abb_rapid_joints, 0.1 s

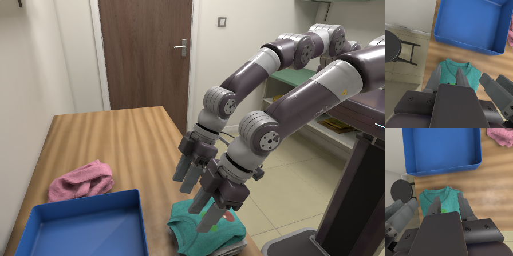R joints -14 70 16 34 0 33 14, 707 -30 935, 44 11 -89, 2 -99 -11, 43. L joints -9 70 9 46 -1 28 9, 711 86 935, 45 -7 -89, -3 -100 6, 38. Torso joints 787. Base. Camera 876 396 1326, -36 -82 -45, -93 38 5
T_ROB_R: MoveAbsJ [-13.8,70.2,15.6,33.9,0.2,33.4,14.1], vmax, fine, tool0;
T_ROB_R: g_MoveTo 43.0;
T_ROB_L: MoveAbsJ [-9.1,69.7,9.4,45.6,-1.0,28.0,9.1], vmax, fine, tool0;
T_ROB_L: g_MoveTo 37.8;
Set_torso [787.0];
Set_base [0.0,0.0,0.0];

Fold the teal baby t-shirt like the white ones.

T_ROB_R: MoveAbsJ [-13.8,69.7,15.5,34.2,0.3,33.8,14.1], vmax, fine, tool0;
T_ROB_L: MoveAbsJ [-9.1,69.4,9.3,45.5,-0.9,28.5,9.1], vmax, fine, tool0;
Set_torso [765.9];
Set_base [0.0,-0.1,0.0];
